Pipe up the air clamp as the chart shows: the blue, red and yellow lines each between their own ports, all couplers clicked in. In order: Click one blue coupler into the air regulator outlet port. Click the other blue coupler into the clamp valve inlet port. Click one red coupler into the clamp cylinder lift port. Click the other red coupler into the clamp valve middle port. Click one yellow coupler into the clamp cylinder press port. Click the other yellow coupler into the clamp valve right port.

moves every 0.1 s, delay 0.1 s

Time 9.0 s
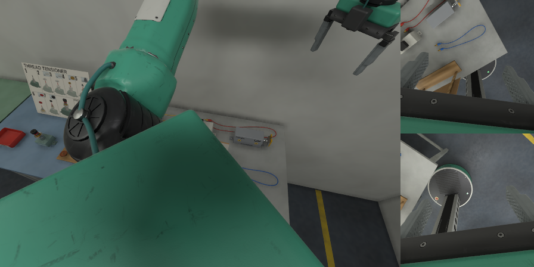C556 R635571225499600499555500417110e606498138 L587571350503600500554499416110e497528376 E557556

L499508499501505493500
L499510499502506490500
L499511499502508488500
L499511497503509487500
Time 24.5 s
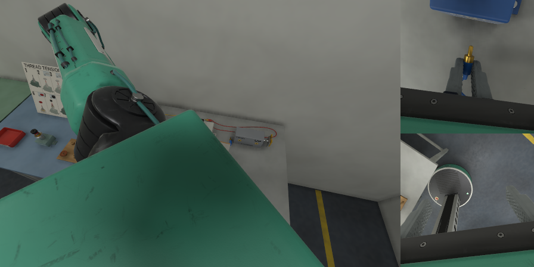C556 R635571225499600499555500417110e607498138 L430705386486597519596517479013e415562367 E557556

L500499498
L500499498
hold
hold
L500499505
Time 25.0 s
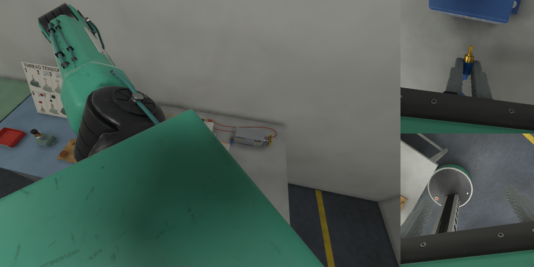C556 R635571225499600499555500417110e607498138 L430705386486597519596517479013e415562367 E557556

L500499511
L500500513
L500500512501501500500
L500501509
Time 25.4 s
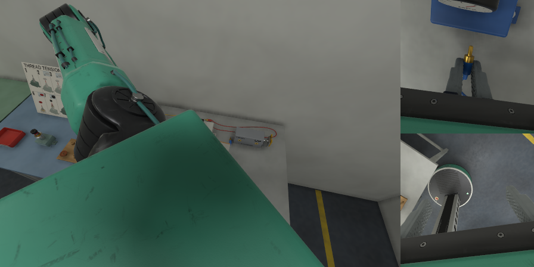C556 R635571225499600499555500417110e607498138 L430706390486597519596517479013e415562367 E557556

L500502505
L499503504
L499502503
L500501503
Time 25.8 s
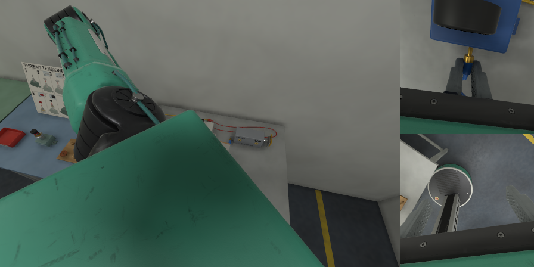C556 R635571225499600499555500417110e607498138 L430707393487597519596518478013e417564368 E557556

L501499502
L501498502
L501498502
hold
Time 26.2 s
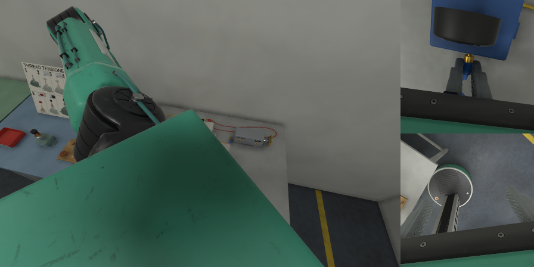C556 R635571225499600499555500417110e607498138 L430707395486597519596518479013e417564369 E557556

hold
L501499503
L501499506
L502499508
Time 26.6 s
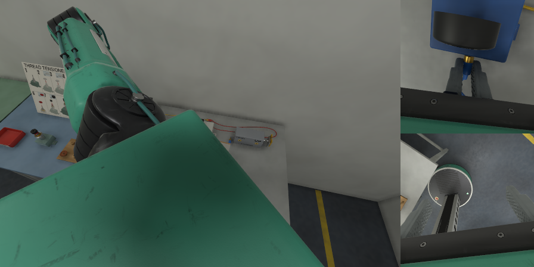C556 R635571225499600499555500417110e607498138 L430707396486597519596518478013e418564369 E557556

L502499509
L502500509
L502500509
hold
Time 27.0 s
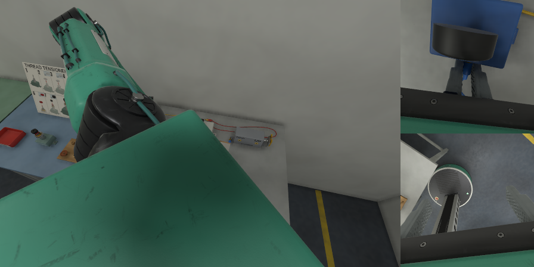C556 R635571225499600499555500417110e607498139 L430707398486597518596518478013e418565370 E557556

L501500507
hold
hold
L500500503
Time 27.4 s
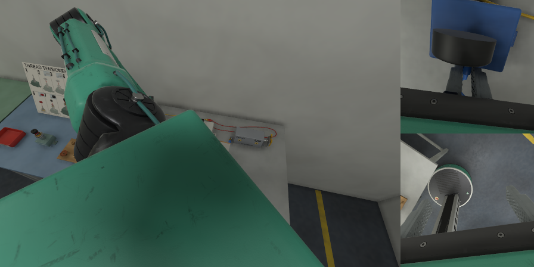C556 R635571225499600499555500417110e607498139 L431707398486597518596518479013e418565370 E557556

L500500500
L499499498
L499499497
hold
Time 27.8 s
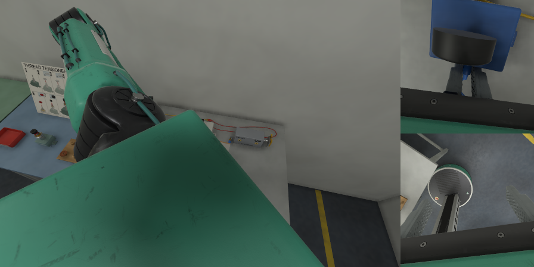C556 R635571225499600499555500417110e607498138 L430707398486597519596518479013e418565369 E557556

hold
hold
L499499496
hold
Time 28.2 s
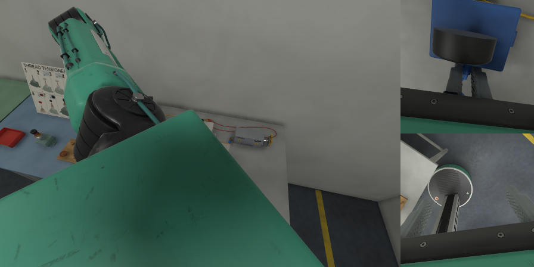C556 R635571225499600499555500417110e607498138 L430707397487597520596518479013e418565369 E557556

L499499496
hold
hold
L500498498500500500500
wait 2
